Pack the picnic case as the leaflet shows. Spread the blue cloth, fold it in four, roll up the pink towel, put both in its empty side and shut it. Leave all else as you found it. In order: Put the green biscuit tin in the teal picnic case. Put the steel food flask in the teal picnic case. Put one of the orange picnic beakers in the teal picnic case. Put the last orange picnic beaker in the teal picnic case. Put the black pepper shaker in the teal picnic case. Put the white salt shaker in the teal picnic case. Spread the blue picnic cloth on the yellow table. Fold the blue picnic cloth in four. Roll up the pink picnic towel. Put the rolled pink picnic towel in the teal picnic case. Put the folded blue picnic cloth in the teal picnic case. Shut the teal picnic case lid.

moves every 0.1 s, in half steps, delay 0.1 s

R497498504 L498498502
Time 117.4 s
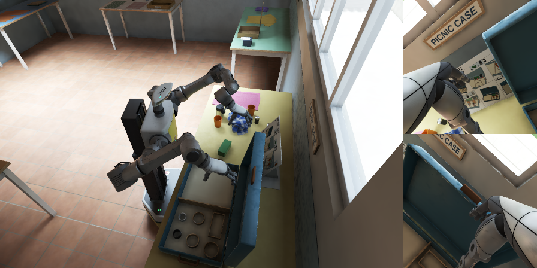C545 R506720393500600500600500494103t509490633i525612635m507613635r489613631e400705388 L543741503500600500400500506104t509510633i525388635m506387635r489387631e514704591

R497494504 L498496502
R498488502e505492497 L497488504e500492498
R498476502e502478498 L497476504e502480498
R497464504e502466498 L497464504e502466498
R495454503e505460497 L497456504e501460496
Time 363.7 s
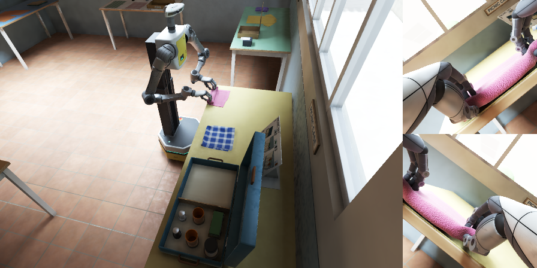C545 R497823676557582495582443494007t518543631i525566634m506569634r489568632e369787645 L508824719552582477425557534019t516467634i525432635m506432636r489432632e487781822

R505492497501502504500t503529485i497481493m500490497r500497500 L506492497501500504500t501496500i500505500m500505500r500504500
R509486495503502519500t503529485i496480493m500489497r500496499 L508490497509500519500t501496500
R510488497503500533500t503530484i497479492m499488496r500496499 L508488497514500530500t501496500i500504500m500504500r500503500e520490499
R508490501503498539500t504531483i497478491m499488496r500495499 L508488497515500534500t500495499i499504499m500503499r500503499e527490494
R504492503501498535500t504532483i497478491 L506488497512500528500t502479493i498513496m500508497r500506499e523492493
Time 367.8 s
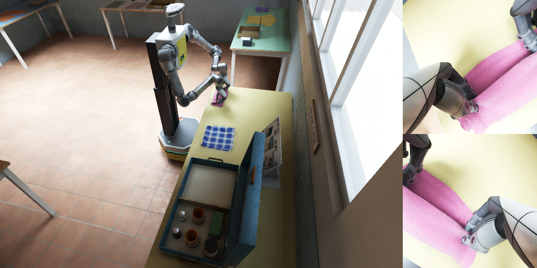C545 R518822670454588509586547483004t517540634i523560635m506562635r489559633e442795641 L529822713455588513416453526003t516463635i524445635m510443635r488447632e516769802

R498500500498498488500t503524489i500488494m500495497r500501499 L500500502498504488500t503471488i498509495m497505497r500495500
R498500500496496483500t500506498i500498499m500499500r500503499 L500500502494504483500t502487497i499500499m498501499r500494499e496498512
R498500500496494483500t499494500i500506500m500504500r500508499 L500500502494504483500t500499499i500492500m499494500r500491500
R500500498496496485500t499497500i500503500m500501500r500504499 L502500502496504487500t501495499i500497500m498499499r501496500
R502500498498496488500t499495500i500506500m500503499r500505499 L504502501497504490500t500498499i500495500m498497499r500495500
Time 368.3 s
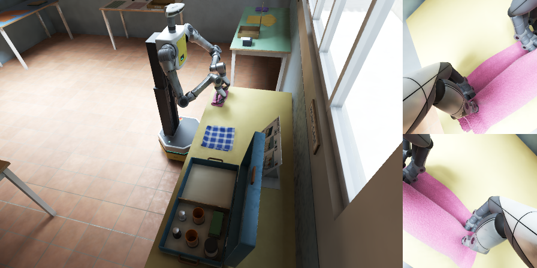C545 R519822670461592507591539484010t516538634i524563635m506565636r489564632e439796640 L530822713463592512413461529008t516464635i525440635m508439636r488440631e516769804

R502500498499498490500i500503500r500502500 L504500499497502490500t501497499i500498500m498499499r500498500
R502498498499498492500t499494500i500505500m500505500r500505500 L504500499497502492500t500500498i500495499m499495499r500495500
R502498498499498494500i500502500m500503500r500503500 L502500498497502494500t500499499i500498500m500498500r500498500
R504498499499498494500t499493500i500504500m500505500r500505500 L504500501t500503499i500495500m500496500r500495500
R504498499t499495500m500503500r500503500 L504498501499500496500i500498500m501498500
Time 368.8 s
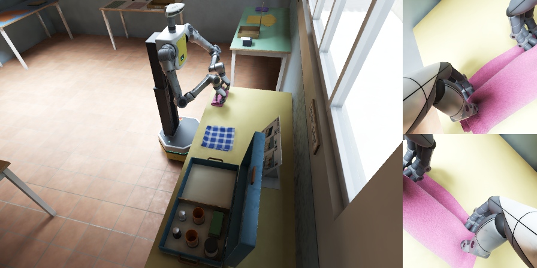C545 R520822670469595505594532485023t515530634i525570635m507570635r489570631e436796638 L532822713470595510411468532015t516464634i525433635m506433635r489434632e515769805

R504498499499500496500t499493500i500505500m500505500r500505500 L504498499499500496500t499506499i500496500m501495500r500494500
R504498499499500496500t499496500i500503500m500503500r500503500 L504498499499500496500i500498500m501497500r500497500
R504498499501498496500t499494500i500505500m500505500r500505500 L504498499499502496500t499507499i500496500m500495500r500495500
R502490498501498496500m500503500 L504490499499502496500t499505500
R502476498499500496500t499494499i500505500m500505500r500505500 L502476500499500496500t499507500i500494500m500494500r500494500
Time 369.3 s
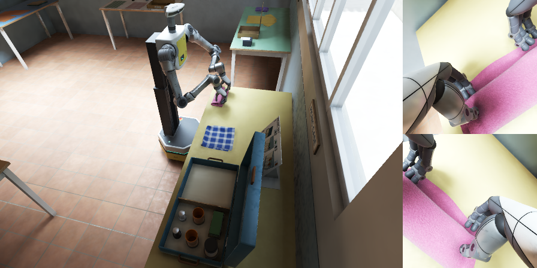C545 R522822669472596504595529486037t514522634i525576635m507576635r489577631e436796637 L533822712473596510410472533028t515472633i525428635m507428635r489427632e515769805

R494464501497498492500m500503500r500503500 L492464501497502492500t499506500
R477462507498496484500t500499500i500503500m500503500r500503500 L475462507494504485500t499505501i500494500m500494500r500494500
R456468510497494475500t500502501 L458468510491506477500i500495500m500495500r500495500
R441476514497492467500 L443476514488508470500e469514534
R435484515497492463500 L435484517486508468500e459520537
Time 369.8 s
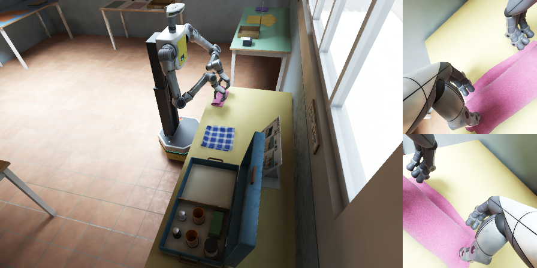C545 R520816670480598502597520488047t513517633i525581635m507581635r489582631e431796636 L532815713482598507409480536044t514480634i525420635m507420635r488420632e514769808

R431488517497494463500 L431488519487506466500e451526535
R443492514498496471500 L443490514488504472500
R468496510498498484500 L467496507
L492500503499500496500
hold
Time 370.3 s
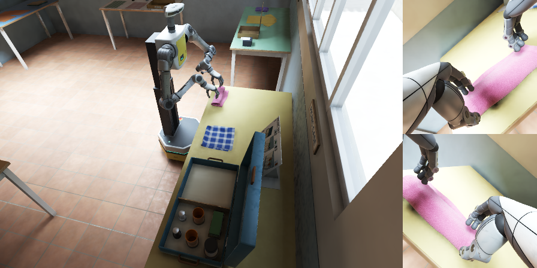C545 R506812673509600499599491493046t513519634i525582635m507582635r489582631e407796634 L518811716509600496409509541047t513481634i525418635m507418635r488417632e503774816

R500500498
hold
L494498501
R494498501 L494498501
hold
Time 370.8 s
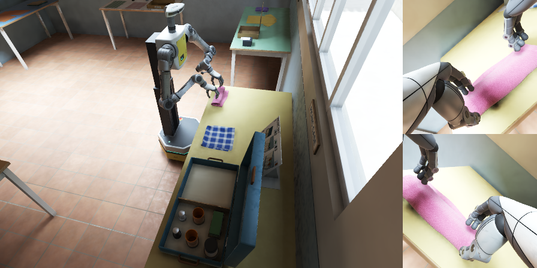C545 R506812673510600499599490493046t513519634i525582635m507582635r489582631e406796634 L518812716509600496409510541047t513481634i525418635m507418635r488417632e503774816

R498498500
hold
R498498500
Rt500501500i500499500m500499500r500499500 Lt500499500i500501500m500501500r500501500
R498506500500500498500 L498506500498500498500
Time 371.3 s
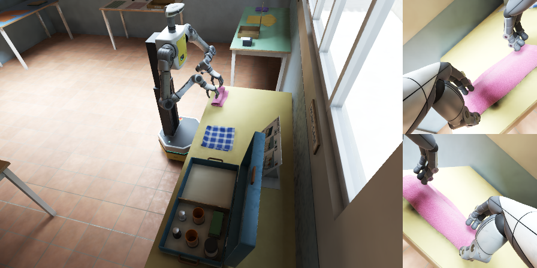C545 R506812673510600499599490493046t513519634i525582635m507582635r489582631e406796634 L518812716509600496409510541047t513481634i525418635m507418635r488417632e503774816

R498512500501500496500 L500514498
R498518498499500496500 L502518498499500496500
R500520498499500494500i500501500m500501500r500501500 L502518498497500494500t500501500i500499500m500499500r500499500
R498528498499502482500t500499500e458494496 L500526500492500485500
R494536499498502469500e431488504 L496536501487500474500
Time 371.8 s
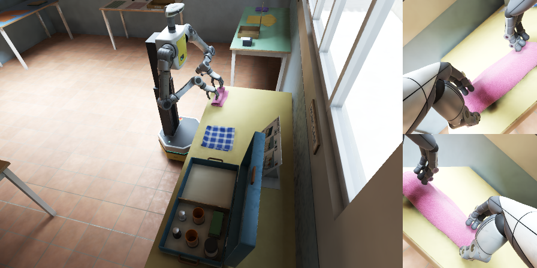C545 R507816673514599498599486493045t514520634i525581635m507581635r489582631e403795634 L519816716513599494410514541046t514480634i525418635m507418635r488418632e501775816

R490538503499500465500e421488513 L492538503486500470500
R492532503498498469500t500502500i500499500m500499500r500498500e432490523 L492532503486500472500t500499500i500501500m500501500r500502500
R496522501497498477500t500503500r500496500e455494520 L496522501489500478500t500498500m500500501r500504500
R502510498498500484500t501511498i500495499m500497499r500495500 L502510500494500487500t501488498i500506499m500503499r500505500
R504504499500500488500t500502500i500498500m500498500r500498500 L504502499495500489500t500498500i500502500m500502500r500502500
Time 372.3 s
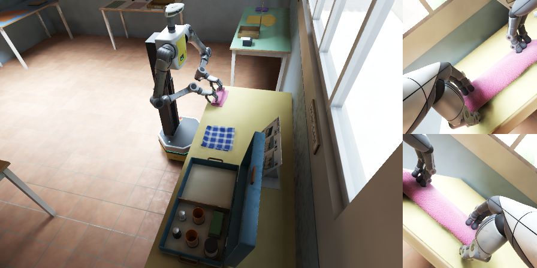C545 R506823673537593496592462493043t514522634i525581635m507581635r489580631e387793637 L518823716535592484416538538044t514479634i525419635m507418635r488420632e493779820

R502502498500500488500t500502500i500496500m500496500r500497500 L504500501495500489500t500498500i500504500m500505500r500503500
R500500498500500486500t500501501i500497501m500496501r500496500 L502500500494500487500t500499501i500503501r500504500e500500502
R500500500500500484500t501503500i500496500m500496500r500495500 L502500500494500487500i500504500m500504500r500505500
R502500498498500484500t501504500i500495500m500495500r500496500 L504500501494500487500t500497500i500505500m500505500r500504500
R504500499498500486500t501504500i500495500m500495500r500496500 L502500498494500487500t501496500i500505500r500504500
